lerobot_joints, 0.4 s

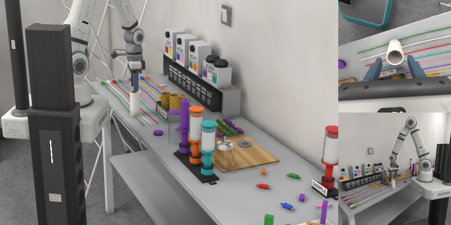R joints 35 16 139 1 24 34, 334 -191 135, 0 1 -100, 94 34 0, 57. Torso joints 518. Base. Camera -1940 -694 919, 92 14 -36, 15 -99 0
{"j1.pos": 35.1, "j2.pos": 16.5, "j3.pos": 139.5, "j4.pos": 0.7, "j5.pos": 24.3, "j6.pos": 34.2, "grip.pos": 51, "t1.pos": 517.5, "forward.pos": 0.0, "left.pos": 0.0, "turn_left.pos": 0.0}

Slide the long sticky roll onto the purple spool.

{"j1.pos": 35.0, "j2.pos": 22.8, "j3.pos": 140.0, "j4.pos": 0.9, "j5.pos": 17.5, "j6.pos": 34.0, "grip.pos": 46, "t1.pos": 517.6, "forward.pos": 0.1, "left.pos": 0.0, "turn_left.pos": 0.0}
